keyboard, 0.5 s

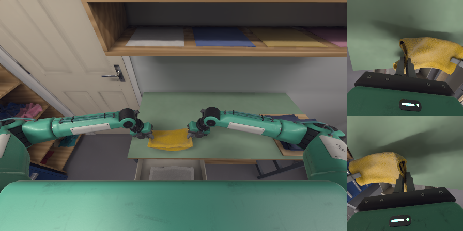R 96 614 320, -38 93 0, 93 38 2, 8. L -133 616 315, 37 93 2, 93 -37 2, 7. Base. Head 0 52. Camera 1528, 0 79 61, 100 0 0

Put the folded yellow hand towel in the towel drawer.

R> d3 f2 s78 e1 x4 L> d3 f2 s75 e1 x1
